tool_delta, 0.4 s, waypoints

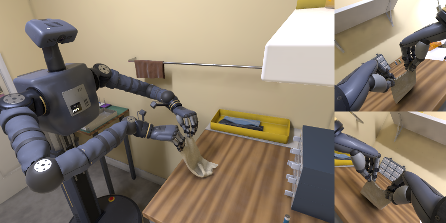R 18 481 673, 53 85 8, 84 -51 -18, 0, tips 15 38 125, 21 50 125, 3 47 125, -13 47 122, -28 49 110. L 57 480 742, 19 85 -50, -56 51 65, 0, tips 14 -42 124, 23 -52 126, 5 -50 126, -12 -47 122, -27 -49 109. Base. Camera 768, -4 44 90, 100 8 0

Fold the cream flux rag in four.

R499527481505500500501t504532485i498482492m502492496r500501500l500501500 L498474481495500499500t505471485i496519491m500508495r500499500l500499500 B500500500
